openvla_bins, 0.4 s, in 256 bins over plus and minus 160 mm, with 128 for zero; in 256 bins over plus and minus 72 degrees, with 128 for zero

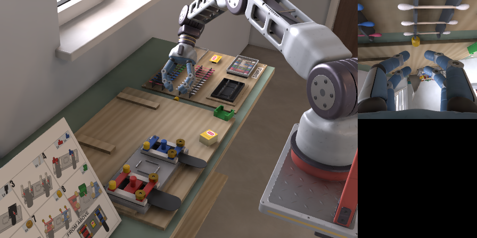R -9 -107 1656, -22 96 -14, 94 18 -29, 28, tips 19 -22 146, 18 22 146, -18 21 147, -18 -22 147. Camera 899, 6 -83 -56

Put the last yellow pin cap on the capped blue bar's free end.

128 141 136 130 125 132 50 128 129 129 128 128 128 128 129 128 128 128 128
